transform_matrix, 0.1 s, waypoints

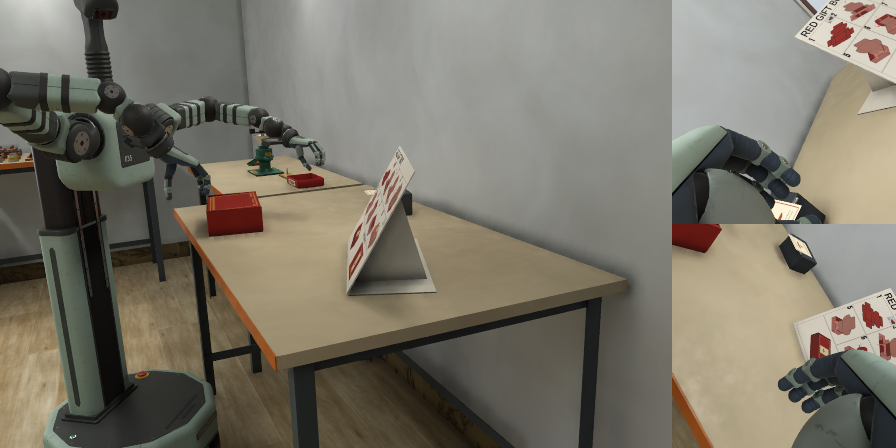R 410 -250 212, -1 0 -100, 64 77 0, 70, tips 12 -2 104, 18 80 106, 4 81 106, -11 81 102. L 544 358 179, 39 -20 -90, -87 23 -43, 25, tips 13 -21 104, 18 -58 105, 3 -59 105, -11 -59 102. Base. Camera 1097 -1509 470, -25 94 -25, 97 24 -5
right matrix: -0.768 0.641 -0.007 0.410 0.641 0.768 0.001 -0.250 0.006 -0.003 -1.000 0.212; gripper: 0.070; thumb: 0.012 -0.002 0.104; index: 0.018 0.080 0.106; middle: 0.004 0.081 0.106; ring: -0.011 0.081 0.102
left matrix: -0.289 -0.874 0.389 0.544 -0.954 0.229 -0.196 0.358 0.082 -0.428 -0.900 0.179; gripper: 0.025; thumb: 0.013 -0.021 0.104; index: 0.018 -0.058 0.105; middle: 0.003 -0.059 0.105; ring: -0.011 -0.059 0.102
base: 0.000 0.000 0.000

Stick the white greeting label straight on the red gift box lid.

right matrix: -0.762 0.647 -0.011 0.410 0.647 0.762 0.001 -0.250 0.010 -0.006 -1.000 0.212; thumb: 0.012 -0.002 0.105; middle: 0.003 0.082 0.106
left matrix: -0.083 -0.834 0.546 0.595 -0.981 -0.029 -0.194 0.399 0.178 -0.551 -0.815 0.167; gripper: 0.026; thumb: 0.013 -0.020 0.104; middle: 0.003 -0.058 0.105
